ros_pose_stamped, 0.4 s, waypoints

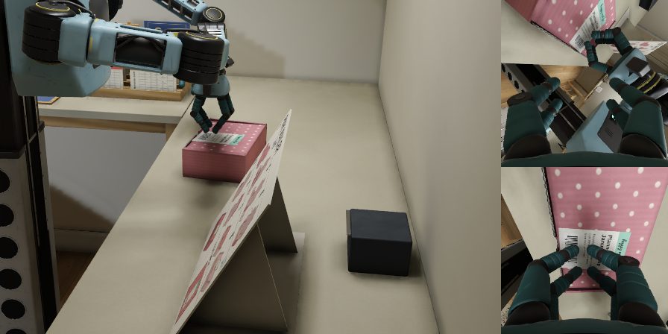R 358 110 103, 2 0 -100, 97 -25 2, 9, tips 19 -15 130, 19 11 130, -19 11 130, -19 -11 130. L 309 237 189, -15 -86 -49, 49 -50 71, 68, tips 19 43 131, 19 -42 131, -19 -43 131, -19 43 131. Base. Camera 414 -1473 655, 2 92 -39, 100 -1 3
right_pose: {position: {x: 0.3583, y: 0.1100, z: 0.1029}, orientation: {x: 0.791, y: 0.612, z: 0.007, w: 0.007}}
right_gripper: {position: 0.0094}
right_thumb: {thumb_x: 0.0186, thumb_y: -0.0147, thumb_z: 0.1298}
right_index: {index_x: 0.0186, index_y: 0.0109, index_z: 0.1299}
right_middle: {middle_x: -0.0186, middle_y: 0.0115, middle_z: 0.1297}
right_ring: {ring_x: -0.0186, ring_y: -0.0114, ring_z: 0.1298}
left_pose: {position: {x: 0.3088, y: 0.2371, z: 0.1890}, orientation: {x: 0.843, y: 0.185, z: -0.194, w: 0.466}}
left_gripper: {position: 0.0684}
left_thumb: {thumb_x: 0.0187, thumb_y: 0.0425, thumb_z: 0.1311}
left_index: {index_x: 0.0186, index_y: -0.0421, index_z: 0.1314}
left_middle: {middle_x: -0.0186, middle_y: -0.0428, middle_z: 0.1314}
left_ring: {ring_x: -0.0186, ring_y: 0.0427, ring_z: 0.1311}
base: {forward: 0.0000, left: 0.0000, turn_left: 0.000}

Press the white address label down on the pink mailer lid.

right_pose: {position: {x: 0.4005, y: 0.0999, z: 0.0788}, orientation: {x: 0.791, y: 0.612, z: 0.007, w: 0.007}}
right_gripper: {position: 0.0130}
right_thumb: {thumb_x: 0.0185, thumb_y: -0.0147, thumb_z: 0.1314}
right_index: {index_x: 0.0186, index_y: 0.0147, index_z: 0.1314}
right_middle: {middle_x: -0.0186, middle_y: 0.0150, middle_z: 0.1312}
right_ring: {ring_x: -0.0186, ring_y: -0.0150, ring_z: 0.1313}
left_pose: {position: {x: 0.3086, y: 0.2370, z: 0.1890}, orientation: {x: 0.843, y: 0.185, z: -0.194, w: 0.466}}
left_gripper: {position: 0.0689}
left_thumb: {thumb_x: 0.0187, thumb_y: 0.0428, thumb_z: 0.1311}
left_index: {index_x: 0.0186, index_y: -0.0425, index_z: 0.1314}
left_middle: {middle_x: -0.0186, middle_y: -0.0432, middle_z: 0.1313}
left_ring: {ring_x: -0.0186, ring_y: 0.0431, ring_z: 0.1311}
